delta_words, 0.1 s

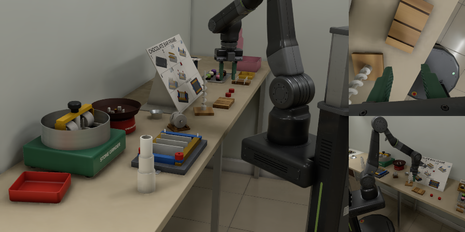R 231 498 1978, 0 100 -1, 99 1 17, 41. Base. Camera 639, 0 32 95, 100 -1 0

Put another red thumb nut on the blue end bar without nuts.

R right 8 down 21 away 55 tipaway 1 ccw 5 B500500500
